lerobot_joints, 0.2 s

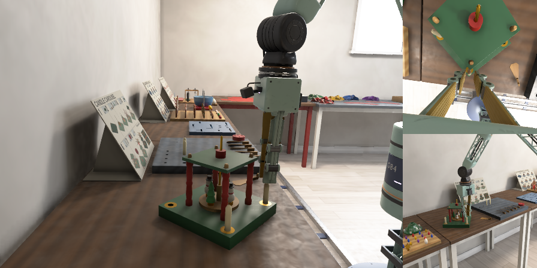R joints -25 40 107 -1 33 25, 714 316 119, 1 0 -100, 2 -100 0, 28. Torso joints 149. Camera 917 1035 381, -4 -97 -22, -100 3 3
{"j1.pos": -25.0, "j2.pos": 40.1, "j3.pos": 106.5, "j4.pos": -0.9, "j5.pos": 32.8, "j6.pos": 24.7, "grip.pos": 16, "t1.pos": 148.6}

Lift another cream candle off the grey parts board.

{"j1.pos": -23.3, "j2.pos": 38.1, "j3.pos": 107.8, "j4.pos": -0.7, "j5.pos": 33.7, "j6.pos": 22.8, "grip.pos": 16, "t1.pos": 148.6}
